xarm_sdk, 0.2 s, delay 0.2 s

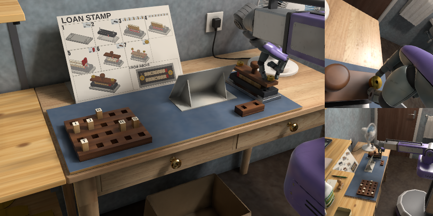R 631 -178 97, 0 1 -100, -40 -92 -1, 7, tips 16 28 122, 15 67 123, 7 33 70, -8 28 65, -18 31 56. Base. Camera -188 558 566, 80 -33 -50, -38 -93 1
arm.set_servo_cartesian([631.5, -178.2, 97.3, -179.6, 0.0, -23.3])
arm.set_gripper_position(67)
arm.move_thumb(15.9, 27.5, 121.7)
arm.move_index(15.2, 66.8, 122.6)
arm.move_middle(6.7, 32.8, 70.2)
arm.move_ring(-8.3, 28.5, 64.8)
arm.move_little(-17.7, 31.1, 56.4)
base.move(0.0, 0.0, 0.0)

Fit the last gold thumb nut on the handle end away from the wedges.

arm.set_servo_cartesian([631.3, -177.5, 97.7, -179.5, -0.1, 28.3])
arm.set_gripper_position(104)
arm.move_thumb(15.8, 24.3, 121.7)
arm.move_index(15.3, 68.7, 122.6)
arm.move_middle(6.6, 32.3, 70.3)
arm.move_ring(-7.8, 28.5, 63.7)
arm.move_little(-15.9, 31.1, 56.4)
